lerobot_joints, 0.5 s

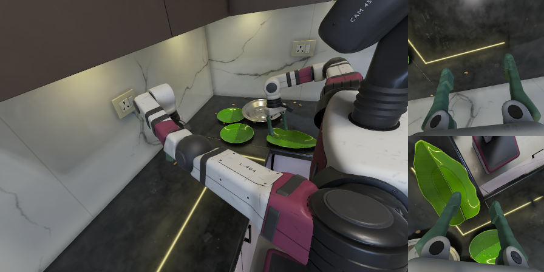R joints -15 88 103 -84 87 -128, 245 -406 108, -22 15 -97, 69 72 -4, 59. L joints 87 -2 31 -164 111 -154, 546 -33 225, 0 0 -100, 0 100 0, 100. Torso joints 793. Camera 163 363 642, 45 -68 -58, -88 -45 -15
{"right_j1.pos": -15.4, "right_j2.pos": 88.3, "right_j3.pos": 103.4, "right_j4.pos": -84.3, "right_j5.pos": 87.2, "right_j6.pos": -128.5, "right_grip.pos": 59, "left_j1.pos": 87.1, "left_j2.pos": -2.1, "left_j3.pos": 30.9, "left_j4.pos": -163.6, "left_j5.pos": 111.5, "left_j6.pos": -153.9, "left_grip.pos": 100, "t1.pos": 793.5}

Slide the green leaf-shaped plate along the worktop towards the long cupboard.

{"right_j1.pos": -21.2, "right_j2.pos": 86.2, "right_j3.pos": 85.4, "right_j4.pos": -73.9, "right_j5.pos": 90.3, "right_j6.pos": -110.1, "right_grip.pos": 21, "left_j1.pos": 87.0, "left_j2.pos": -2.1, "left_j3.pos": 31.1, "left_j4.pos": -163.6, "left_j5.pos": 111.6, "left_j6.pos": -153.9, "left_grip.pos": 100, "t1.pos": 793.5}
